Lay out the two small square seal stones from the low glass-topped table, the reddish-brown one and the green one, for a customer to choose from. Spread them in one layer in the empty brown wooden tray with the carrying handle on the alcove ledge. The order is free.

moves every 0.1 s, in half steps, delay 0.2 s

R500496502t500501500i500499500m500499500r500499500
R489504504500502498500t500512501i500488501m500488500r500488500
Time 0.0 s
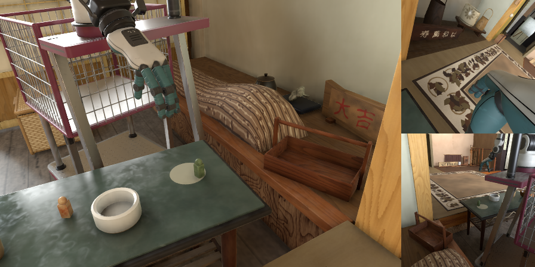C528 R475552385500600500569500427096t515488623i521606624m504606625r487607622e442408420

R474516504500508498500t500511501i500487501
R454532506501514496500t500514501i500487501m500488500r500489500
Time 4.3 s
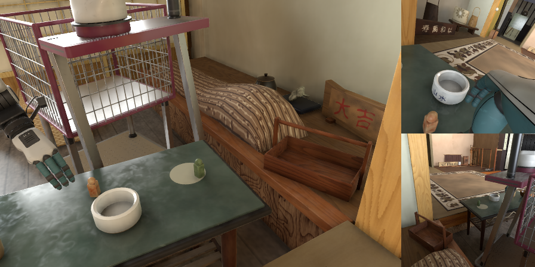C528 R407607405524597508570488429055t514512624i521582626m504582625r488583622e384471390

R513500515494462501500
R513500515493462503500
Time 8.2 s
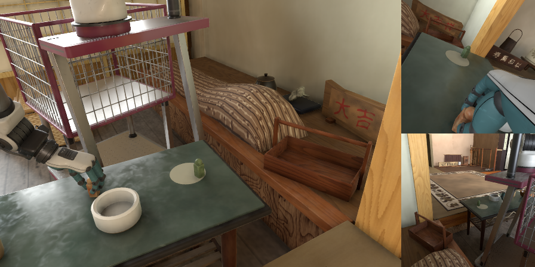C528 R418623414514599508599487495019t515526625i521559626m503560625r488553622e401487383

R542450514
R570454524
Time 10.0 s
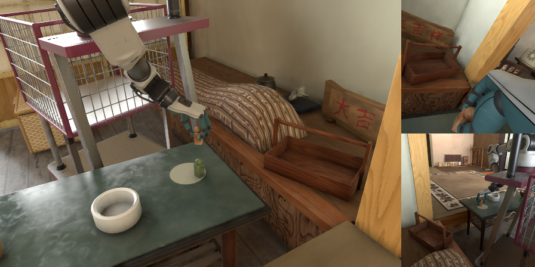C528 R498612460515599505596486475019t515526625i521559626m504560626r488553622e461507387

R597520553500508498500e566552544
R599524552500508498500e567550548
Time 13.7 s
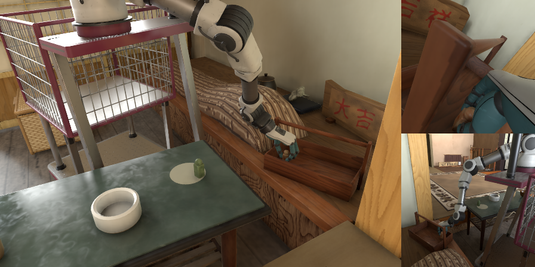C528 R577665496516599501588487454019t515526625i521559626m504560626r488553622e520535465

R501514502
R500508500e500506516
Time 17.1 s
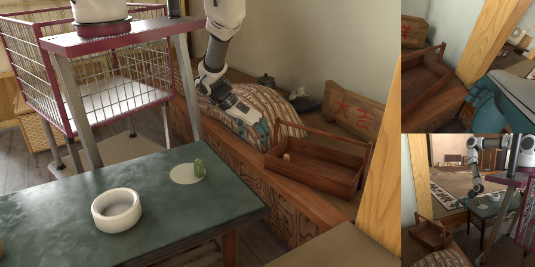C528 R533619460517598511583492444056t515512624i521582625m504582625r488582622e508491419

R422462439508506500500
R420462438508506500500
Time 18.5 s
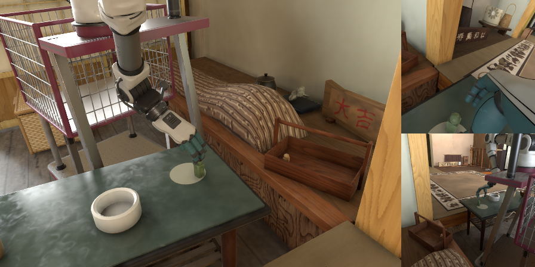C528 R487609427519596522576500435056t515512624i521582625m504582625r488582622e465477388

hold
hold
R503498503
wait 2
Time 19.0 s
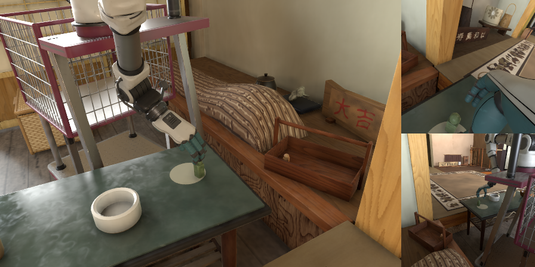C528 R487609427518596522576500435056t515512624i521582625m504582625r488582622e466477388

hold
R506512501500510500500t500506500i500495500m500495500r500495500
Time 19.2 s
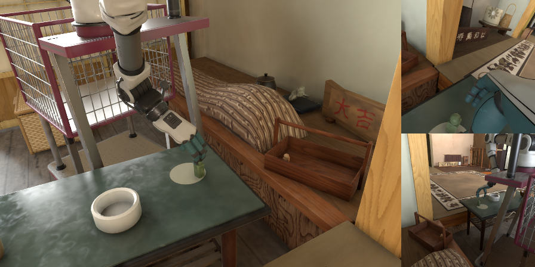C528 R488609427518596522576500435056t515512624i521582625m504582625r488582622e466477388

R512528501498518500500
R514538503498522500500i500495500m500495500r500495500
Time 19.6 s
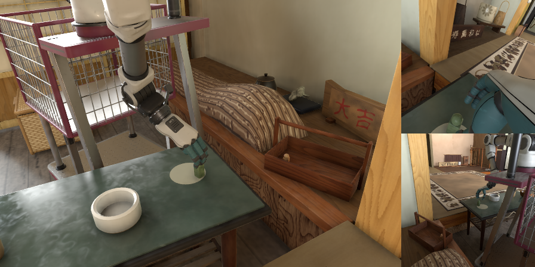C528 R490614427521596519568500427046t515517624i521577625m504577625r488578622e467485388

R508532508498508500500t500504500i500495500m500495500r500494500
R506526508t500504500i500496500m500495500r500494500
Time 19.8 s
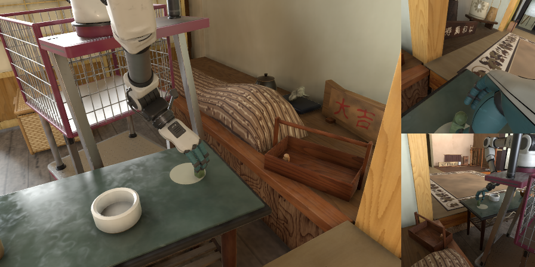C528 R491619428522596518563500423040t515519625i521574625m504574625r488574622e468490388

R505520505t500504500i500496500m500495500r500494500
Rt500504500i500496500m500495500r500494500
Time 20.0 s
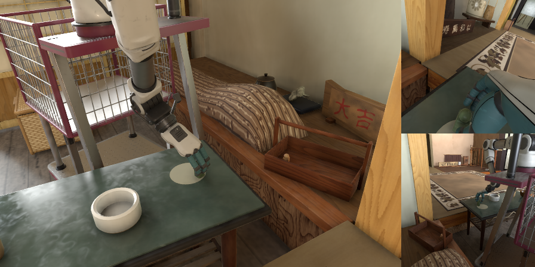C528 R492622429522596517562500422035t515521625i521571625m504571625r488571622e469494389

R501502502t500505500i500496500m500495500r500494500
R500498502500500500500t500505500i500496500m500495500r500494500
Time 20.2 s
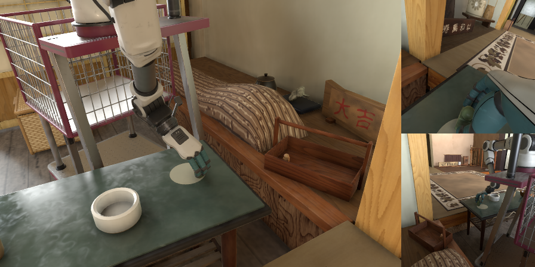C528 R492624429522596517562500422030t515523625i521569625m504568625r488567622e469496389

Rt500505500i500496500m500495500r500494500
Rt500505500i500496500m500495500r500494500
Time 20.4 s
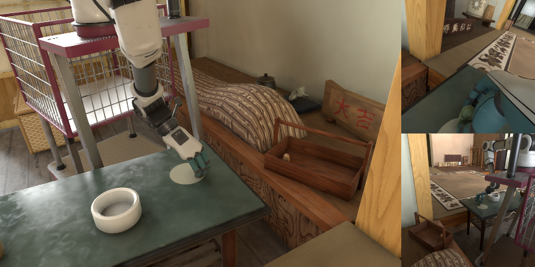C528 R492624429522596517562500422025t515526625i521567625m504565625r488563622e469496389

Rt500500499i500496500m500500499r500494500
Rt500500499i500495500m500501499r500494500
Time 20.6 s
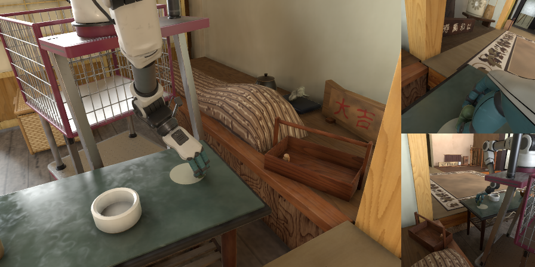C528 R492624429522596517562500422022t515527625i521564625m504563626r488560622e469496389

Rt500507498i500499499m500498499r500500499
Rt501515497i499497498m500495499
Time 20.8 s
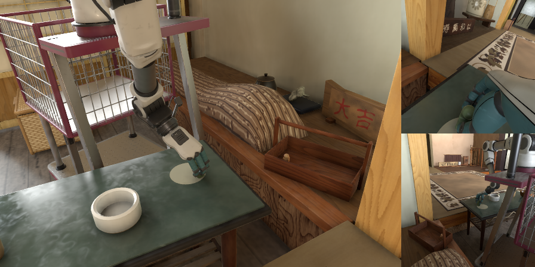C528 R492624429522596517562500422022t515526624i521563626m504564625r488556622e469496389

Rt502521495i499494498m500494499
Ri499491497m500493498
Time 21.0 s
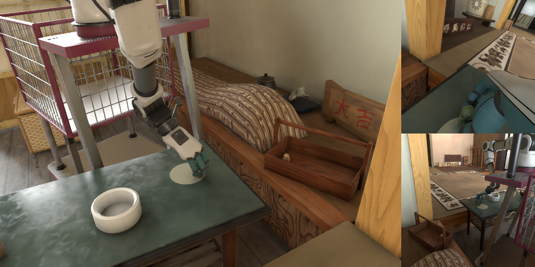C528 R492624429522596517562500422020t515528624i521564625m504563625r488557621e469496389

Rt501517495i500489497
R500498500m501491497
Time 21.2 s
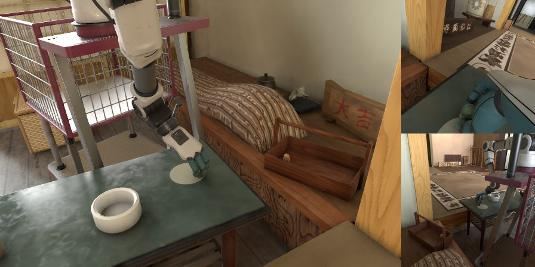C528 R492624429522596517562500422019t516531624i521565625m504564626r488558621e469496389

Rm501492497
hold
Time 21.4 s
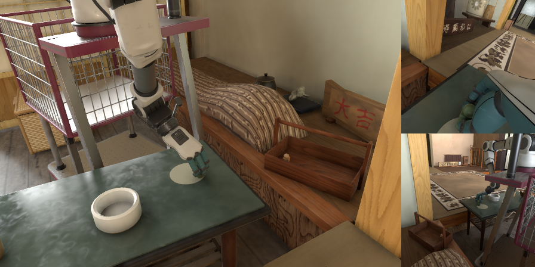C528 R492624429522596517562500422019t516530624i521564625m504563626r488558621e469496389

hold
R505480503
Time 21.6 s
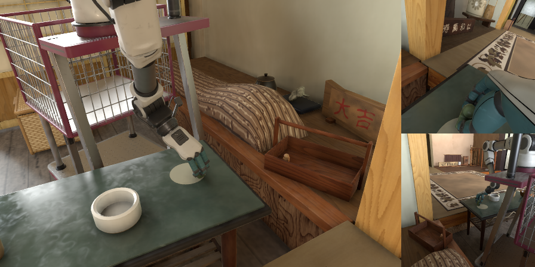C528 R492624429522596517562500422019t516530624i521564625m504563626r488558621e469496389

R517462508
R545456521500498500500
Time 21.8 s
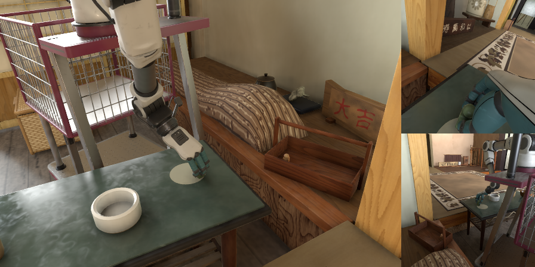C528 R492622429522596517562500422019t516530624i521564625m504563626r488558621e469495389

R571462531500496500500
R592474538500490500500
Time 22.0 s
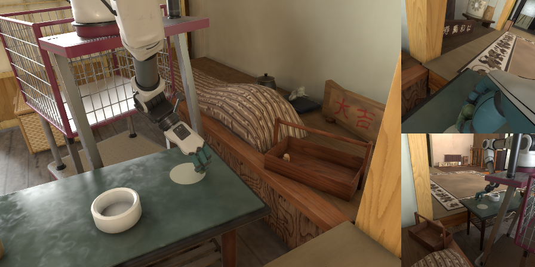C528 R496618431522596518563500422019t516530624i521564625m504563626r488558621e472490390

R600488539500486500500e563480537
R601498542500484500500
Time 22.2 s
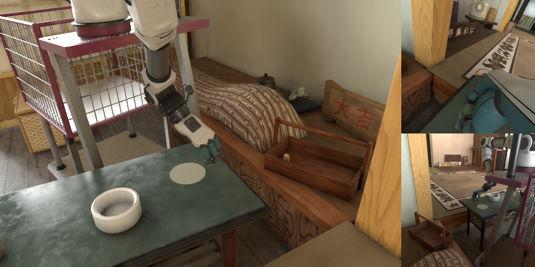C528 R509615435521596519566500425019t516530624i521564625m504563626r488558621e479487394

R601502542500484500500
R603508542500484500500
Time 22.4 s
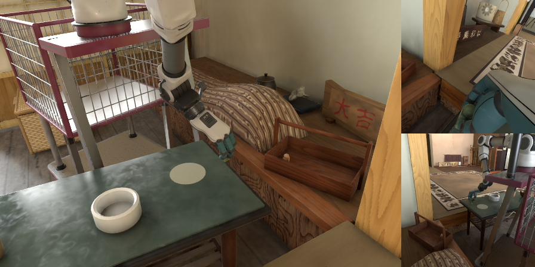C528 R517615439520596520569500428019t516530624i521564625m504563626r488558621e486485398

R600514539500484500500
R599518541500484500500
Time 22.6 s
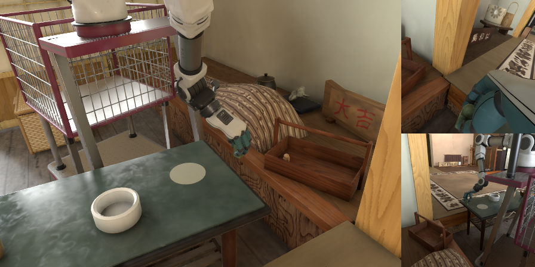C528 R528617443519596521574500432019t516530624i521564625m504563626r488558621e493485404

R598520539499484498500
R598524539499482498500
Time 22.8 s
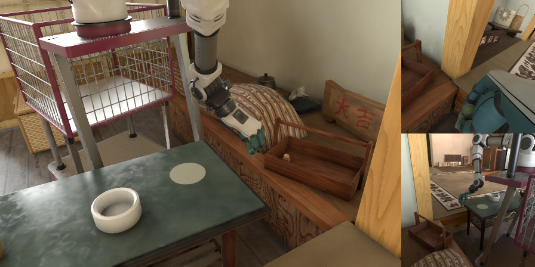C528 R539619447517596522578501437019t516530624i521564625m504563626r488558621e499485409

R596530539500484500500t500516495i499490497m500491496e541528544
R594534538500484500500
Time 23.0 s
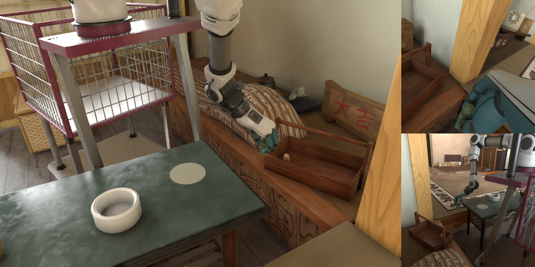C528 R549622451517596523582500442019t516530624i521564625m504563626r488558621e505487415

R594534538500484500500
R596536539500484500500
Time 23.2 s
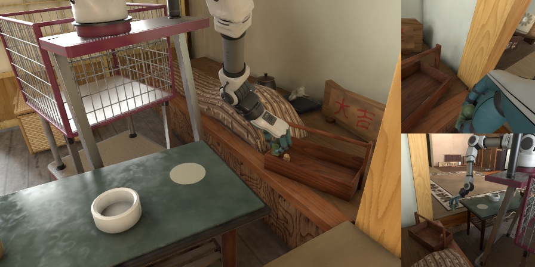C528 R562627456514596524586500449019t515530624i521564625m504563625r488558621e509491419

R592534536500484498500
R592534538500484498500
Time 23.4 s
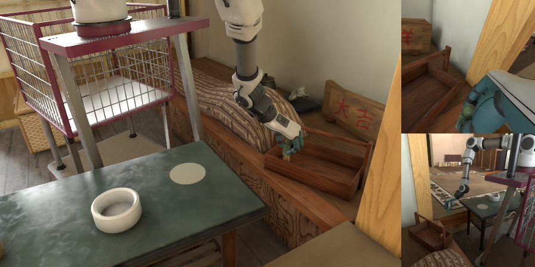C528 R570630460513596525588501453019t515530624i521564625m504563625r488558621e513495426

R588532537498484500500
R575526530498486500500
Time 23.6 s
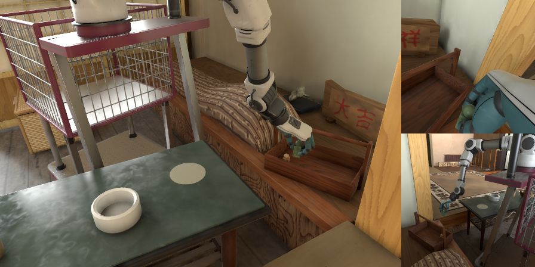C528 R580634464512596527591501458019t515530624i521564625m504563625r488558621e516500431

R560520524500490498500
R545514519500494498500
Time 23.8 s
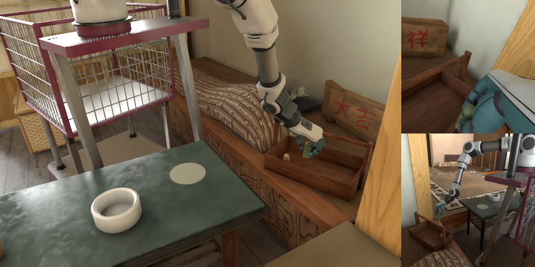C528 R588638467510596526593501463019t515530624i521564625m504563625r488558621e519504437

R530506511499496498500
R513502505
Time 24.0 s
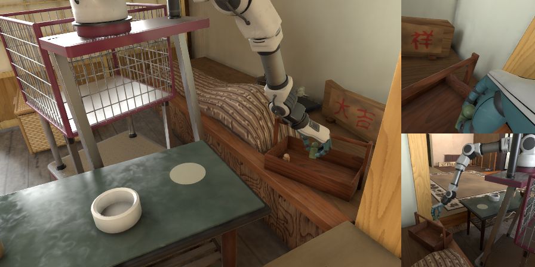C528 R594640469510596527594500466019t515530624i521564625m504563625r488558621e520508441

R504498501
R500496502500500500500
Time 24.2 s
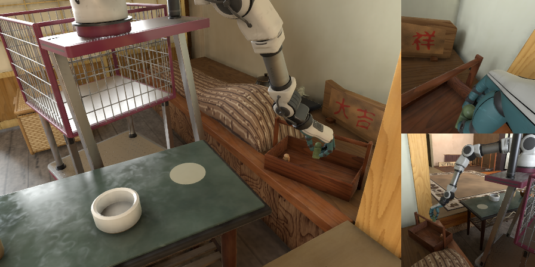C528 R596640470510596527594500467019t515530624i521564625m504563625r488558621e521509442

hold
R500498502
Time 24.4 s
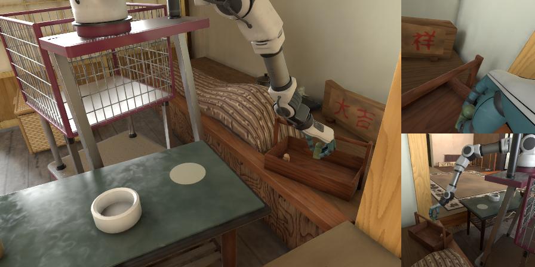C528 R596640470510596527594500467019t515530624i521564625m504563625r488558621e521509442

R503514507
R505530513
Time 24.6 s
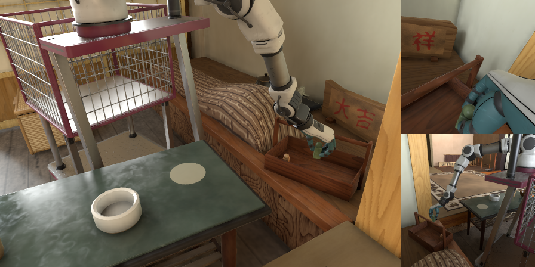C528 R596640470510596527594500467019t515530624i521564625m504563625r488558621e521509442

R508546520
R511554523
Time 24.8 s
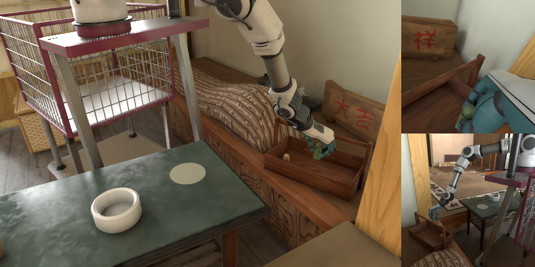C528 R596644471509596527594500467019t515530624i521564625m504563625r488558621e521513444

R513556525t499516495
R510554527
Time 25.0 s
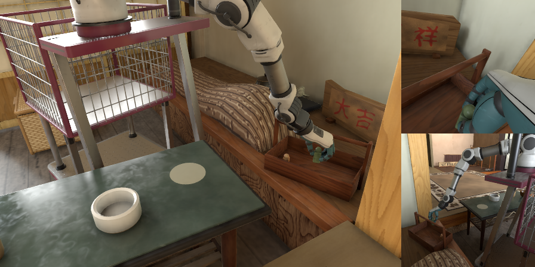C528 R598650474509596527594500467019t515530624i521564625m504563625r488558621e521519448

R508550527
R507544522
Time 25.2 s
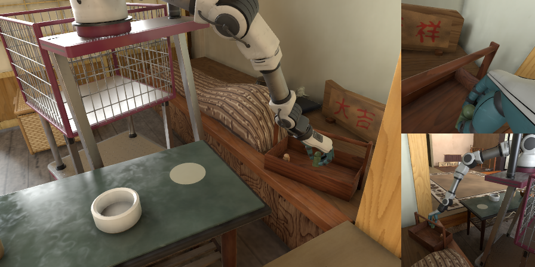C528 R599656476509596527594500467019t515529624i521563625m504563625r488558621e520526453

R508538518
R505532515
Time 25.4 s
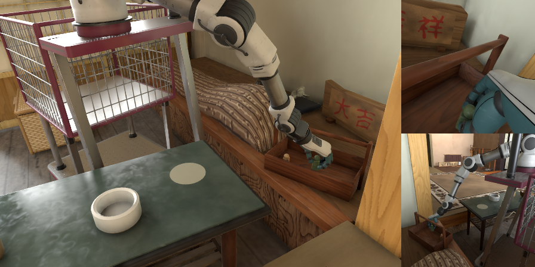C528 R600662479509596527594500467019t515529624i521563625m504563625r488558621e519532457

R504524511
R503520507
